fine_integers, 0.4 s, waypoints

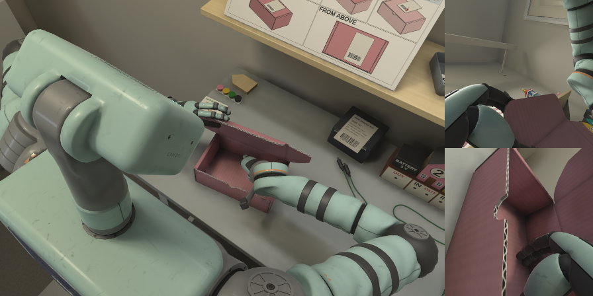R 407 -23 814, 21 -7 -98, 45 89 3, 63, tips 8 1 104, 16 77 105, 3 76 105. L 389 74 1011, 50 -79 -36, 4 43 -90, 51, tips 13 -9 105, 18 -71 106, 3 -74 105. Base. Camera -15 -226 1653, 45 32 -83, 59 -81 0
40679,-2328,81406,6732,28437,-371,6291,817,113,10395,1646,7705,10483,318,7622,10507,38881,7375,101075,-3345,22438,-14264,5050,1275,-942,10536,1751,-7076,10583,337,-7429,10493,0,0,0

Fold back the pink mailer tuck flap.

40784,-2570,80083,6801,28493,-506,6027,1302,337,10464,1763,7563,10525,322,7606,10509,39217,7107,100874,-2243,21479,-13805,6159,1273,-265,10461,1788,-7548,10517,335,-7602,10491,13,-1,0
